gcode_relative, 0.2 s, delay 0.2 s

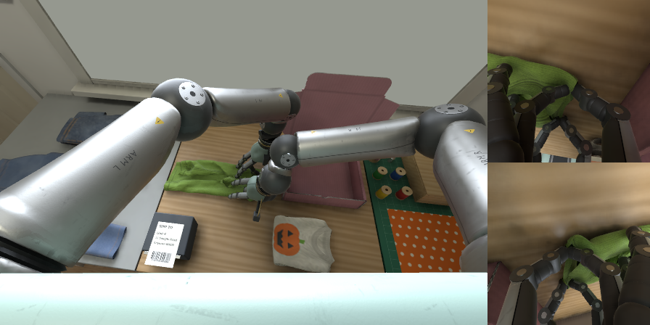R 433 -41 18, 25 15 -96, 15 97 19, 0, tips 0 -8 142, 23 80 144, 0 4 143, -23 79 145. L 518 -59 18, -16 11 -98, -8 -99 -10, 0, tips 0 12 143, 23 -79 145, 0 -6 143, -23 -78 145. Base. Head 0 57. Camera 124 -2 704, 54 0 -84, 0 -100 0

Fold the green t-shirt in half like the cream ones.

T1 G91 G1 X-0.3 Y2.2 Z5.0
T1 M100 (middle) 0.0 -1.3 -0.6
T2 G91 G1 X0.3 Y1.9 Z4.2
